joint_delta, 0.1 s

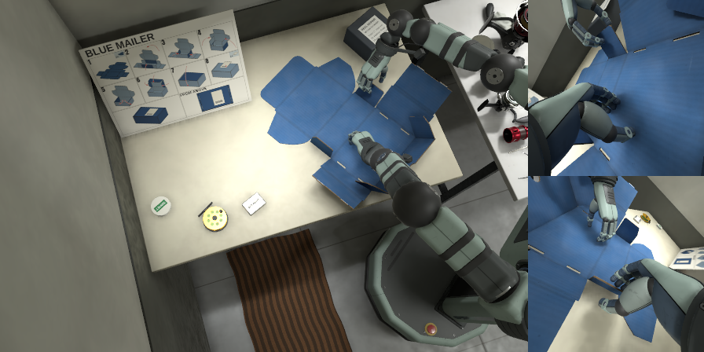R joints 82 13 34 16 -1 -77 -83, 608 -207 66, -24 -2 -97, 26 96 -9, 35, tips 13 16 104, 18 63 106, 4 63 105, -10 64 102. L joints 103 -4 30 86 10 15 -33, 527 -31 14, 0 0 -100, -81 59 0, 46, tips 12 -9 104, 17 -68 105, 3 -66 105, -10 -68 102. Torso joints 759. Base. Camera 478 509 1291, 18 -22 -96, -80 -60 -1

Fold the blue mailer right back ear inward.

R548532484621487588503496t500503500i500496500m500496500r500497500 L480497492489495505493485t501492500i500501501m500500500r500500500 T499 B500500500
